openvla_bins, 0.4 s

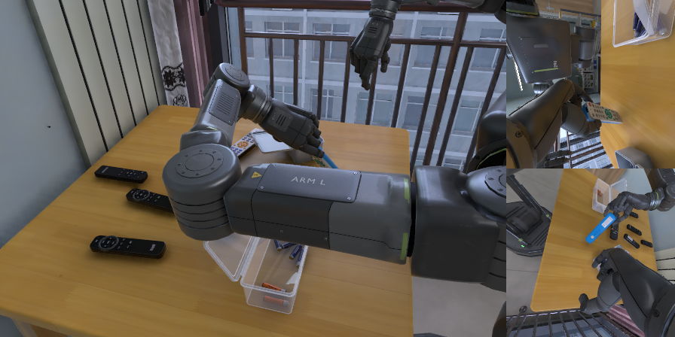R 299 -219 951, 22 67 71, -63 65 -42, 41, tips 15 8 117, 15 85 118, 7 44 74, -10 40 66, -21 39 59. L 121 -41 822, 57 29 77, -66 -40 63, 22, tips 16 -21 124, 16 -70 125, 7 -45 63, -10 -43 56, -22 -42 51. Base. Camera 573, -5 -82 -58

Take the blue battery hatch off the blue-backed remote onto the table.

128 128 128 128 128 128 109 128 128 128 128 128 128 128 128 128 128 128 128 128 128 128 107 175 136 120 123 135 16 128 128 128 128 128 128 128 128 128 128 128 128 128 128 128 128 128 128
